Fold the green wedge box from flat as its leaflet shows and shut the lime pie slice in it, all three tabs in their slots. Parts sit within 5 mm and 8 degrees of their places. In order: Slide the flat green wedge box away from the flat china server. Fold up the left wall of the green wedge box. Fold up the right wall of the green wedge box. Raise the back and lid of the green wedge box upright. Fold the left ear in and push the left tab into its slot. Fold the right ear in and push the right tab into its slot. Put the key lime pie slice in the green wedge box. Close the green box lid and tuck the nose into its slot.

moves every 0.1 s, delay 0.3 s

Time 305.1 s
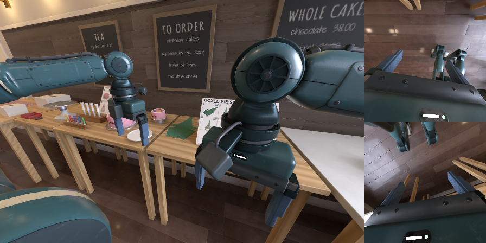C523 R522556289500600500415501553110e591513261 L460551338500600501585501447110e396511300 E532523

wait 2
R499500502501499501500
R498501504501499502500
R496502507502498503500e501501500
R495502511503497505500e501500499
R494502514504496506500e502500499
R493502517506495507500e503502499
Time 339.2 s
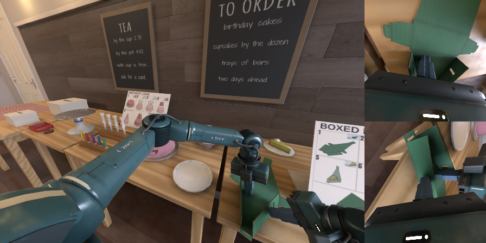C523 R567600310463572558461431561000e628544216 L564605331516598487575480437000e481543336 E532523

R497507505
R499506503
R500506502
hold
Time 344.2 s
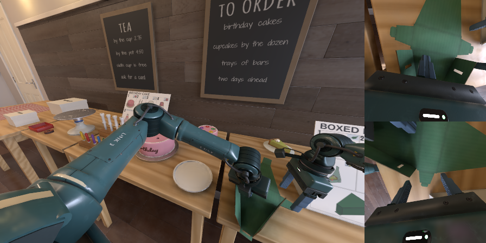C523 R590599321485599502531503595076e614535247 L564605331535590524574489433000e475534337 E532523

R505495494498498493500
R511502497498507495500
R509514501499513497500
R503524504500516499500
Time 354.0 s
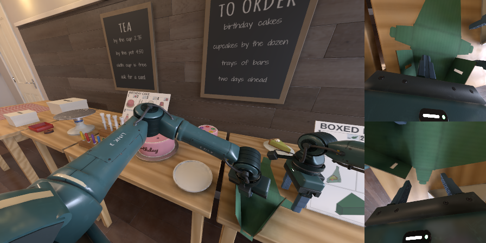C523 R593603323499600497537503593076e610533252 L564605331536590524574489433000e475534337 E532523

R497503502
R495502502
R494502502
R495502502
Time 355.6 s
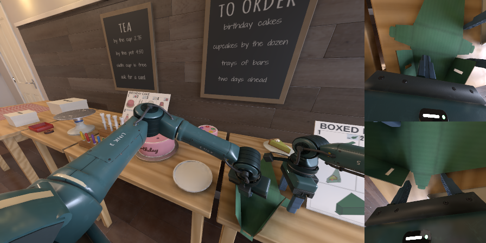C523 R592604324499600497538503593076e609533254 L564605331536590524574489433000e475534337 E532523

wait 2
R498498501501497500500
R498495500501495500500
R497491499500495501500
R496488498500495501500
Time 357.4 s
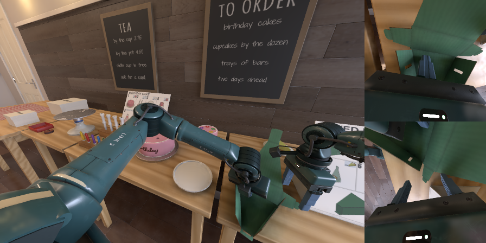C523 R590592318500600498517502599076e611527249 L564605331535590525574489433000e475534337 E532523

R508506500499509501500
R509518504500516501500
R505528507501518501500
R499532506501519500500
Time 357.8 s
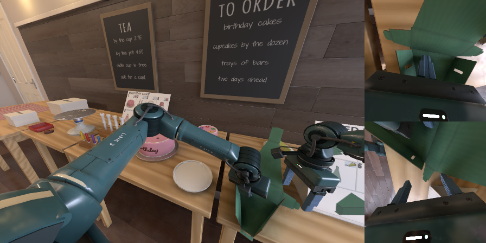C523 R590592317500600498512502599076e612526247 L564605331535590524574489433000e476534337 E532523

R495529503501518499500
R493518499501511499500e499502502
R493506495502504501500e502497497
R495496495504501506500
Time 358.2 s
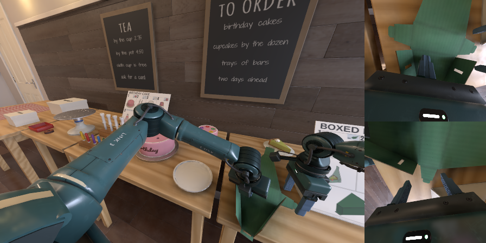C523 R592601319499600499536501593076e612531249 L564605331535590524574489433000e476534337 E532523

R497493495506500512500
R496492494507499516500
R495492493508499517500
R494493493508500517500
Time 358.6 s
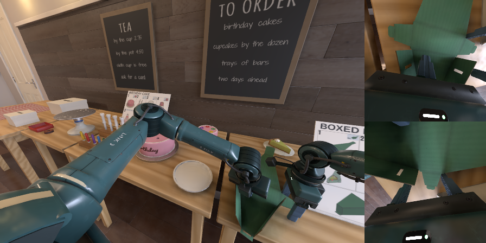C523 R589605318497600502546499589077e614531248 L564605331535590524574489433000e476534337 E532523

R494494494508500518493
R493494497509501518500
R492494499509502517486
R491493502509503517500
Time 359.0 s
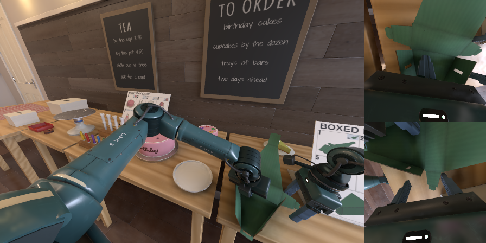C523 R587601316474596514546499589077e621536237 L564605331535590524574489433000e476534337 E532523

R490491504509504516483
R490488506509505515500
R490485506508506513481
R493485506505507508500
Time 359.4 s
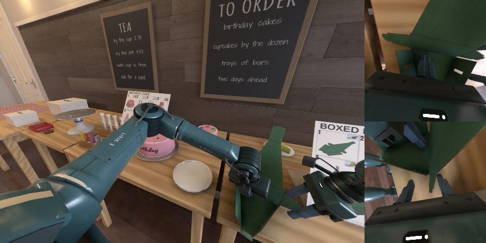C523 R584598315452584527548500588058e626543227 L564605331535590524574489433000e475534337 E532523

R497487507502507503480
R500492509500507500500e499489502
R501498510500507500490
R498505510
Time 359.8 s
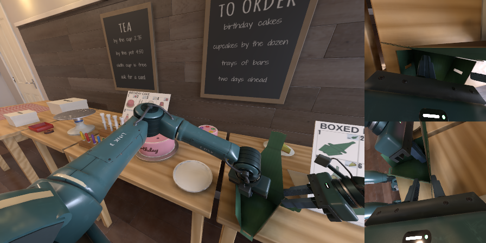C523 R580593317441571540556500583030e627547222 L564605331535590524574489433000e475534337 E532523

R494510511
R493512510
R493511508
R495507505
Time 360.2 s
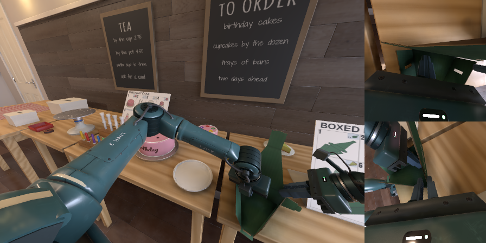C523 R579590321445570545563500578011e627543223 L564604331535590524574489433000e475534337 E532523

hold
hold
R501501500
hold
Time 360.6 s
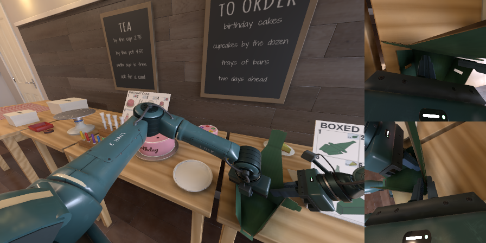C523 R576594324445570545563500578011e626545227 L564604331535590524574489433000e475534337 E532523

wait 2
R500500501499501500497
L499507499
R500500501500501500500 L499502499
R500501500500501500497 L499496499499499500500
L497482496497494499500
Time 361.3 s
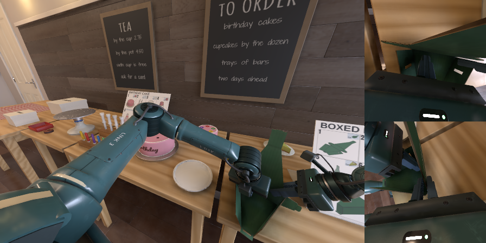C523 R576594324445571545564500577007e626545227 L564604331535590524574489433000e475534337 E532523

L494469494495489497500
L489466495493482494500
L485472499491475492510
L482482505491471491507
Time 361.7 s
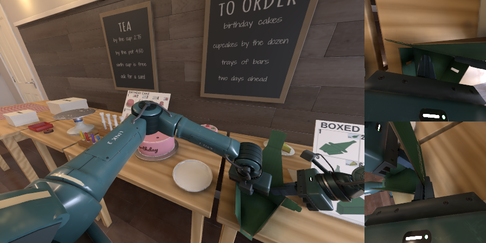C523 R576594324446571545564500577002e625544227 L563599329535591523577486438000e474532337 E532523

L481490509491471491500e478496503
L480496512491471491500e478498503
L480497512491470491505
L480499511490470492500
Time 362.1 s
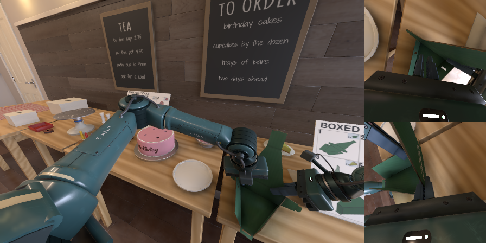C523 R576594324446571545564500577002e625544227 L556589330537590525591471471005e467528338 E532523

L482499511488471492500
L484502509485473492500
L486505508482475493504
L489508506479478493500
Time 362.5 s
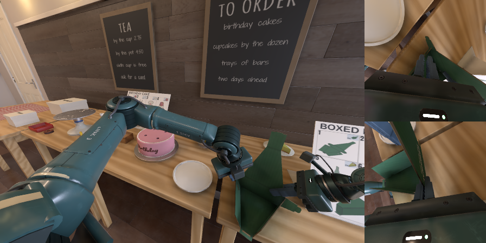C523 R576595324446571545564500577002e625545227 L548589335536589528590458515008e457529339 E532523

L492509505477479493500
L492510504475480493500
L493509504475481493506
L493509505475481493500
